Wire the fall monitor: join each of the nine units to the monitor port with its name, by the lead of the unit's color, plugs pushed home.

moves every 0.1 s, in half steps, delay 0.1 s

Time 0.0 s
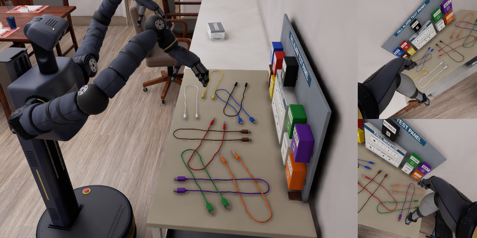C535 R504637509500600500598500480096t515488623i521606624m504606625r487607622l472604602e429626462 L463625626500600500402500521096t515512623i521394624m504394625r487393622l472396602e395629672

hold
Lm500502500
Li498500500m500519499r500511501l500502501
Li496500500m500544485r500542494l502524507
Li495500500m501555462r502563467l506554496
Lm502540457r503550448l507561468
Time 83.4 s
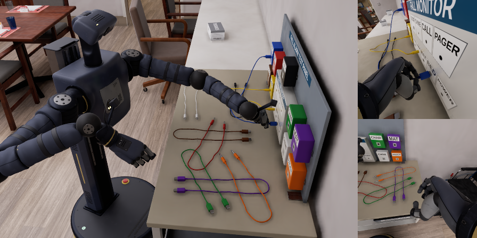C535 R464679456527586543585500447014t518526607i518567608m506543575r490540567l479539559e356662428 L594723553550587500488507401000t513459606i519445608m507456571r490460563l479461557e518681590

L521504498t505492497
L518504499t506492496i502509495r500499499
L521506498t506491496i501510494
hold
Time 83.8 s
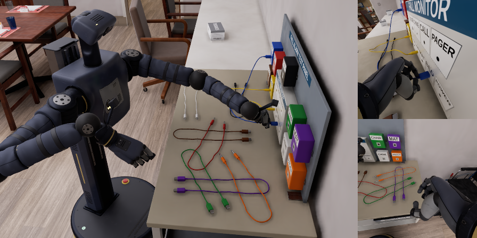C535 R464679456527586543585500447014t518526607i518567608m506543575r490540567l479539559e356662428 L595723553550587500488507401000t513459605i520444609m507456570r490459562l479461557e518680588

L521506498t506490496i501511494
hold
L520506500t507489496i503512494m500500499
Lt507489495i503513493l500499499
L510504500
L502500501500500500500t507488495r500500499
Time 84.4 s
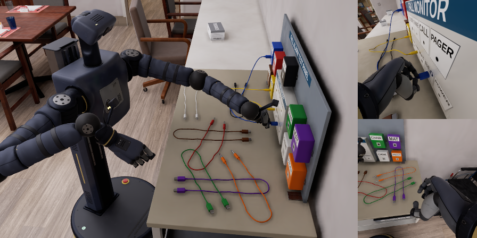C535 R464679456527586543585500447014t518526607i518567608m506543575r490540567l479539559e356662428 L596723553550586500488507401000t512459604i518444608m507456569r490459562l479460556e517680588

L502500501t506493497i502508495m500500501r500500501l501500501
Lt505504501i500498498m500500502r500500502l501501503
L503500500502500501500t505511502i499491499m500500505r500502503
Lt505512503i499491500m500501503r500501503l500501502
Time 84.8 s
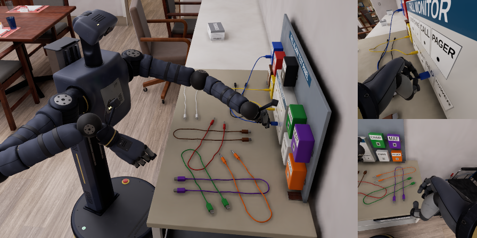C535 R464679456526587543585500447014t518526607i518567608m506543575r490540567l479539559e356662428 L595722553551586500488507401000t513460605i519444608m507457570r490459563l479460557e518680589

Lt502509501i499493500m500500502l500500502
Lt500503500i499498500m499500501l500500501
Lr500500501
L497496500
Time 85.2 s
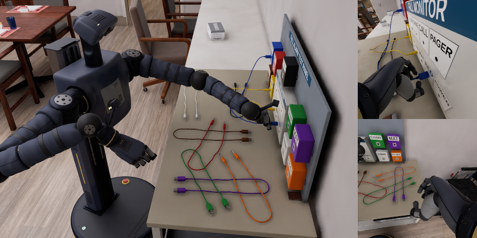C535 R465679456526587543585500447014t518526607i518567608m506543575r490540567l479539559e356662428 L596723553550587501488508401010t518471607i518435607m506457573r490460566l479461560e518680589

L482482501
L463462502
L445450507497500500500e510486547
L430448507496500499500t500503500i500497500e512476551
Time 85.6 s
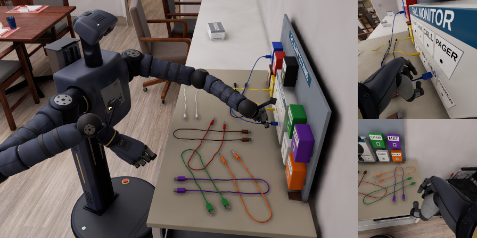C535 R465679456526587543585500447014t518526607i518567608m506543575r490540567l479539559e356662428 L592718553550586501488508401009t518471607i518435608m506457574r490460566l479461560e519680593

L417470511494498498500e513446560
L409498515493498500500e510436560
L416530519494498501500e504462548
L430552517494498501500e499498534
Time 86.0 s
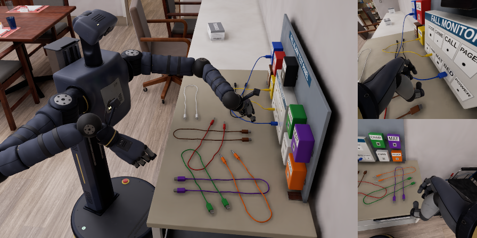C535 R465679456526586543585500447014t518526607i518567608m506543575r490540567l479539559e356662428 L575712555552585497489503401014t518473607i518433608m506457574r490460566l479461560e521670605

L457558511496498502500e497524518
L482552504e496534502
L494536501e497526498
L497520500e497518500
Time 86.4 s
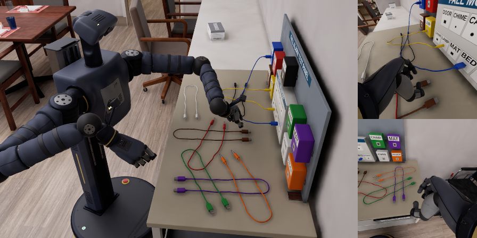C535 R465679456526587543585500447014t518526607i518567608m506543575r490540567l479539559e356662428 L565723557552585495489501401014t518473607i518432608m506457574r490460566l479461560e520673610

L500508500
L500504500
hold
hold
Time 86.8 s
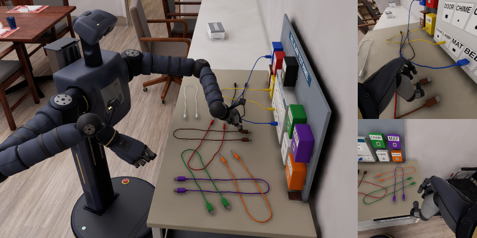C535 R465679456526587543585500447014t518526607i518567608m506543575r490540567l479539559e356662428 L564726557551586495489501401014t518473607i518432608m506457574r490460566l479461560e520676610

L510518500
L518534499499502502500
L517538498
L508534499
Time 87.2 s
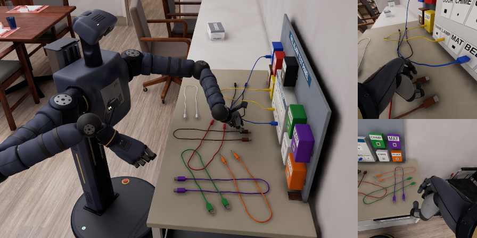C535 R465679456526587543585500447014t518526607i518567608m506543575r490540567l479539559e356662428 L567730557551586494489500401014t518473607i518432608m506457574r490460566l479461560e520677609

L501526498498502499500
L500518500
hold
L499504502
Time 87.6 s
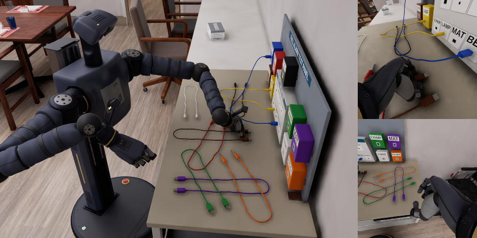C535 R464679456526587543585500447014t518526607i518567608m506543575r490540567l479539559e356662428 L567736556551586493488499401014t518473607i518432608m506457574r490460566l479461560e519680608

Lt500496500i500504500
Lt500495500i500505500
Li500505500
Li501505500
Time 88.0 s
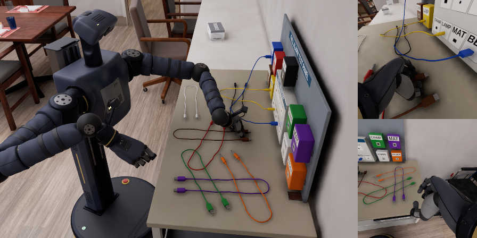C535 R464679456526587543585500447014t518526607i518567608m506543575r490540567l479539559e356662428 L567736557551586493488499401008t518470607i518436608m506457574r490460566l479461560e519681608

Li501505500
Lt499498500i500505500
Lt500495497i501506497r500500499
Lt502481489i504519488m501499498r500500498l500500498
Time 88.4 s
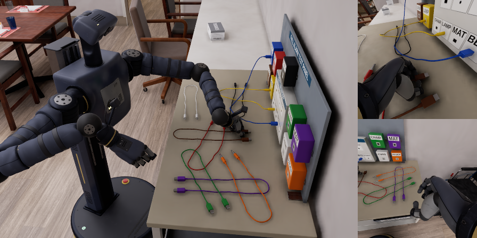C535 R464679456526587543585500447014t518526607i518567608m506543575r490540567l479539559e356662428 L567736557551586493488499401005t518469607i518440608m506457574r490460566l479461560e519681609

Lt504470478i507528477m501500497r500500497
Lt503472482i506526480m500500497r500500497l501500497
Lt503472481m500500497r500500497
L502496501t503476484i506524483m500500497r500500497l501499497
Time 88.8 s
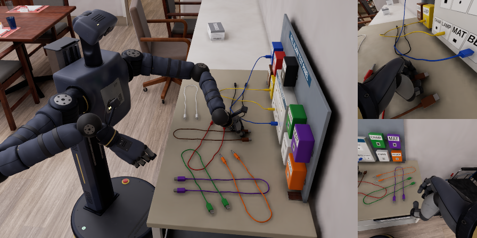C535 R464679456526587543585500447014t518526607i518567608m506543575r490540567l479539559e356662428 L567736557551586493488500401004t518467607i518440608m506457571r490460563l479461557e519681608

L502488501t502479486i505522485m500500497r500500497
L502478501t501483489i504519488m500500497r500500497l500500498
L500468500t501484490i504517489m500500497r500499497l500500498e504480501
L500454500m500500497l500500498e505474504
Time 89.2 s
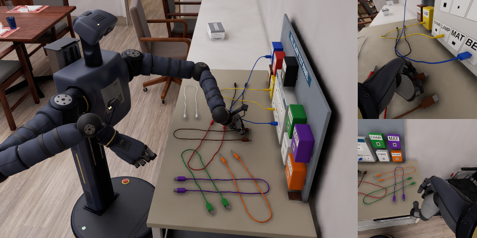C535 R465679456526587543585500447014t518526607i518567608m506543575r490540567l479539559e356662428 L567733557551586493488500401004t519467607i518440608m506457567r490460559l479460554e519680609

L500440500m500500497r500499498l500499498e505472504
L500432500e505468504
L500432500e505464504
L500458500m500498499r499499499l500499499
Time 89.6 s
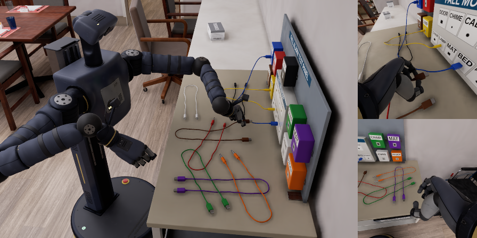C535 R465679456526587543585500447014t518526607i518567608m506543575r490540567l479539559e356662428 L568719557551586493488499401004t519467607i518440608m506457563r491459557l479459552e520673610

L500486500
hold
Lr500498499
L500494500
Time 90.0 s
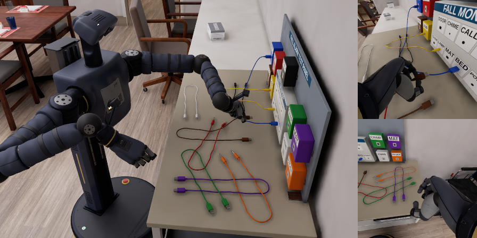C535 R465679456526587543585500447014t518526607i518567608m506543575r490540567l479539559e356662428 L568716557551586493488499401005t519467607i518440608m506455563r490458556l478458551e521670610

L500468500e503466500
L500438500e504436501
L500408500t500482489i504519488e500416500
L499392502502500501500t500484490i504517489e495406496
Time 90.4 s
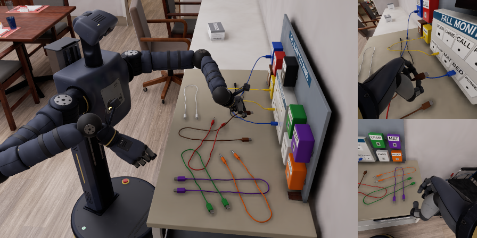C535 R465679456526587543585500447014t518526607i518567608m506543575r490540567l479539559e356662428 L568707557551586493488499401005t519467607i518440608m506455563r490457556l478458551e521663610

L499382502e488398496
L501380506502502501500e482400501
L504384525e477412518
L506398549502502501500e471422538
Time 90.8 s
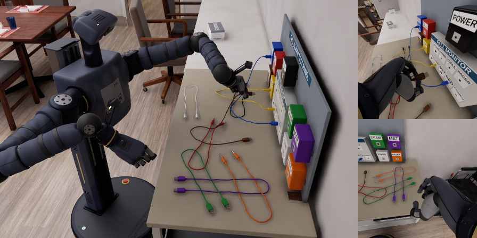C535 R465679456526586543585500447014t518526607i518567608m506543575r490540567l479539559e356662428 L568681558551586494487500401005t518467606i518440608m506455563r490457556l478458551e519642610

L509430582503502500500e465434566
L510464607e463454590
L512494621502500501500e466490602
L511510623502500501500t501480488i504520486e471518603
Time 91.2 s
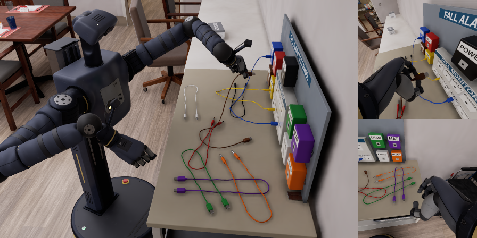C535 R464679456526586543585500447014t518526607i518567608m506543575r490540567l479539559e356662428 L569669577551586494486502401005t518467606i518440608m506455563r490457556l478458551e511628624

L512516621503502500500e469532602
L512516621503502500500e463536597
L509516622e461550593
L510514620503500500500t501484491i502517489e458556586
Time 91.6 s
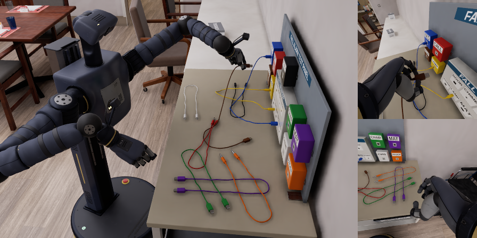C535 R465679456526587543585500447014t518526607i518567608m506543575r490540567l479539559e356662428 L572672603550586495485503401005t518467606i519440609m506455563r490457556l478458551e504634646

L512516621e454556578
L512516621503500500500e450556570
L512514621503502500500t502482490i502519488e448558563
L510516620t502484491i502517489e451560553
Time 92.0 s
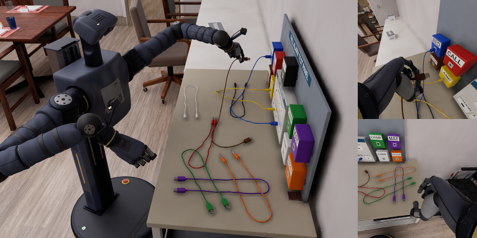C535 R465679456526587543585500447014t518526607i518567608m506543575r490540567l479539559e356662428 L574675630550586495484504401005t517467606i520440609m506455563r490457556l478458551e494646664

L512518621503500500500t502482490i502519488e451558546
L517524618503500500500t503479487i505522484
L529540604t502482489i504519487
L541560586503502500500t503479487i505522485
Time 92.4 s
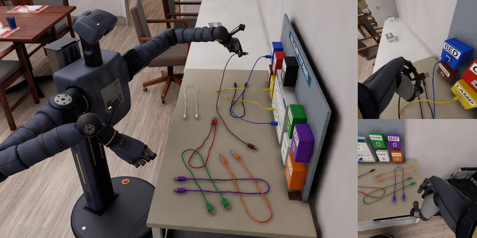C535 R465679456526587543585500447014t518526607i518567608m506543575r490540567l479539559e356662428 L577680656550587496483505402005t518467607i518440609m506455563r490457555l478458551e483659674

L554580555t503475484i506524482
L565594526t503473481i506526478
L570600503504500498500t503470477i507528475
L570600490t504468474i508530472e562484454
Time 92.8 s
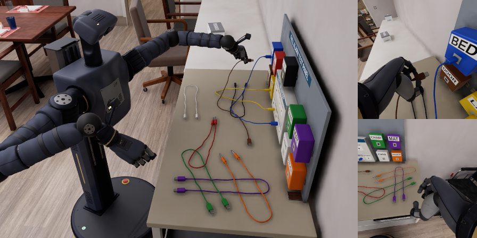C535 R464679456526587543585500447014t518526607i518567608m506543575r490540567l479539559e356662428 L590698667550587497482507402005t519467607i518440609m506455563r490457556l478458551e484660673

L565594486501502498500e564498448
L558588486t504468474i508532471e561508445
L547568487t504469475
L534550488
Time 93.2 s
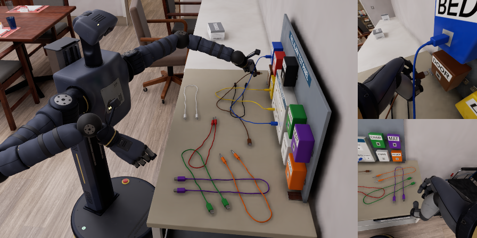C535 R465679456526587543585500447014t518526607i518567608m506543575r490540567l479539559e356662428 L603718665550587498481508402003t519464606i518437609m506455563r490457556l478458551e497658663

L522530491
L511516496
L504506498t503473478i508533475m500500499
Lt502477482i507531479m500499498r499499498l500499498
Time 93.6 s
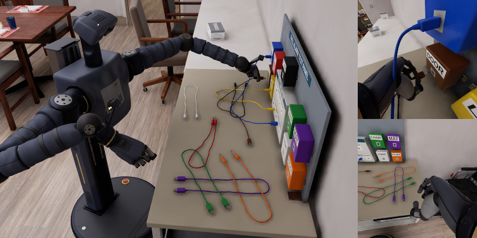C535 R465679456526587543585500447014t518526607i518567608m506543575r490540567l479539559e356662428 L607724664550586497481508402003t519463606i518436609m506455563r490457556l478458551e502660657

Lt501480486i506528483m500499497
Lt501484489i505524487
Lt500486490i504521488m500501500
Lt500484489m500501502r500500501l500500501
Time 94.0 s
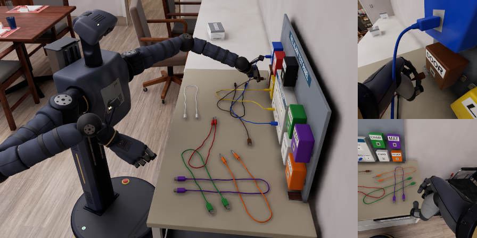C535 R465679456526587543585500447014t518526607i518567608m506543575r490540567l479539559e356662428 L607724664550586497481508402004t519466607i518439609m506454560r489456554l478457549e503660656

L501500498
L506500495499502502500
L510500490498504503500
L510498493
